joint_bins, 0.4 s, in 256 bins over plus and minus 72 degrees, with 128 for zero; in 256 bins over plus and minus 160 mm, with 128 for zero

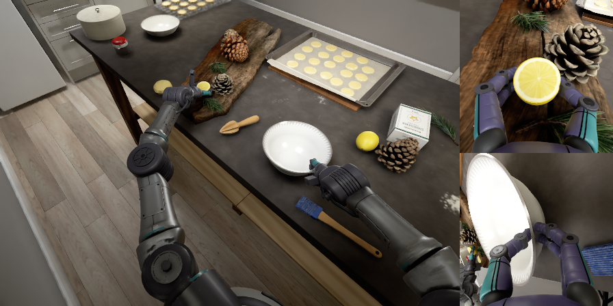R joints 122 -6 66 72 106 40 19, 413 139 61, 48 46 -75, -31 -70 -64, 0, tips 0 -8 96, 8 3 95, -8 4 96. L joints 89 72 101 42 94 33 -103, 439 597 56, 83 35 -44, 39 -92 -1, 36, tips 0 26 96, 8 -23 97, -8 -21 97. Torso joints 204. Camera 33 54 556, 43 44 -79, 71 -70 0

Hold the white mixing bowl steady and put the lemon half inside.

128 128 128 128 128 128 128 0 128 128 128 128 128 128 128 128 128 150 133 125 149 106 152 148 67 128 128 128 128 128 128 128 128 128 128
